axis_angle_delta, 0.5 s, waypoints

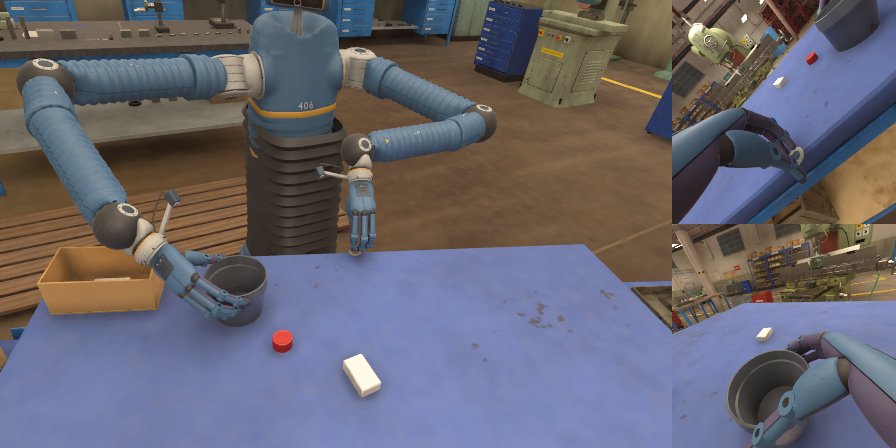R 797 -475 950, 7 81 -58, 100 -8 0, 116, tips 15 -38 132, 23 104 142, 6 101 142, -10 97 138. L 714 -139 893, 20 -7 -98, -92 33 -21, 30, tips 14 -19 145, 23 -64 142, 6 -64 142, -10 -65 137. Camera 1412 -626 1540, -70 43 -57, 47 88 8

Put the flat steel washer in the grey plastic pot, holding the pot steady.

right position: 0.1 0.0 -0.1; rotation: -0.37 -0.87 0.34 0.1; gripper: 11.1; thumb: -0.1 1.2 0.6; index: -0.1 -1.1 0.1; middle: 0.0 -1.2 0.0; ring: 0.0 -0.1 0.0
left position: -0.7 0.2 -0.9; rotation: -0.36 -0.93 0.00 20.5; gripper: 3.0; thumb: 0.0 0.0 0.0; index: 0.0 0.0 0.0; middle: 0.0 0.1 0.0
